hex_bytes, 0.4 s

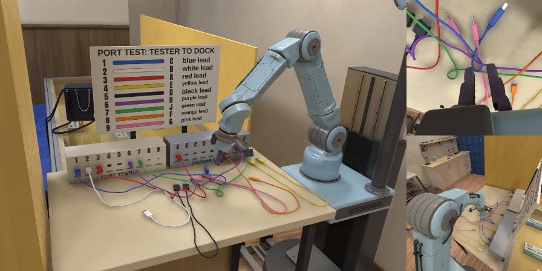R 75 518 1056, -19 98 9, 42 0 91, 18. Base. Camera 599, 2 38 93, 100 -5 0

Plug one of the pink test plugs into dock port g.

8B27FD8AB800800800C00800800800
